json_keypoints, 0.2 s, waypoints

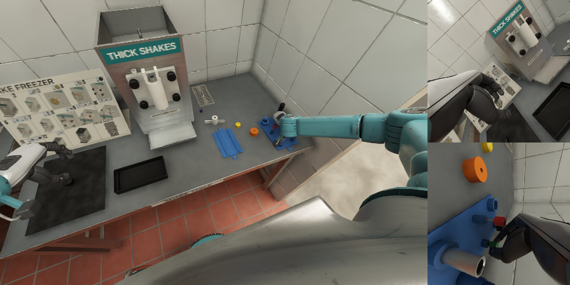R 492 -527 762, 0 -67 -74, 100 0 0, 3, tips 15 33 124, 16 58 125, 7 43 70. L 449 277 969, 31 -5 -95, -94 16 -31, 36, tips 16 -21 124, 24 -72 125, 6 -72 125. Base. Camera 138 -25 1345, 53 -20 -82, -35 -94 0
{"right": {"points": [491.7, -446.9, 851.4, 480.4, -527.2, 762.1, 503.3, -527.1, 762.1], "thumb": [15.5, 33.0, 123.8], "index": [16.3, 58.4, 125.2], "middle": [6.7, 43.4, 70.1]}, "left": {"points": [412.7, 283.9, 1082.6, 423.4, 282.0, 959.9, 475.4, 273.0, 977.2], "thumb": [15.7, -21.3, 124.5], "index": [24.1, -71.6, 125.0], "middle": [6.4, -72.2, 124.8]}, "base": [0.0, 0.0, 0.000]}

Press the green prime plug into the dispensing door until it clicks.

{"right": {"points": [490.5, -436.8, 880.7, 482.8, -517.3, 791.4, 502.7, -516.7, 791.4], "thumb": [16.5, 46.8, 119.9], "index": [18.5, 43.7, 119.7], "middle": [6.7, 43.4, 67.2]}, "left": {"points": [412.4, 284.1, 1082.4, 423.1, 282.2, 959.7, 475.2, 273.1, 977.0], "thumb": [16.0, -21.0, 124.4], "middle": [6.5, -72.4, 124.8]}, "base": [0.1, -0.1, 0.000]}
